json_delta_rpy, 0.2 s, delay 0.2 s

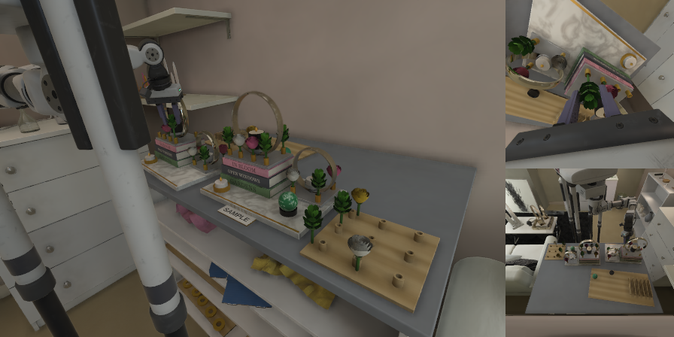R 635 103 182, 25 6 -97, -21 98 0, 36. Base. Camera -133 -405 351, 88 26 -39, 25 -96 -7

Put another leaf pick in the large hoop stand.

{"arm": {"position": {"x": 0.0, "y": -0.1, "z": -4.6}, "grip": 0.29}}
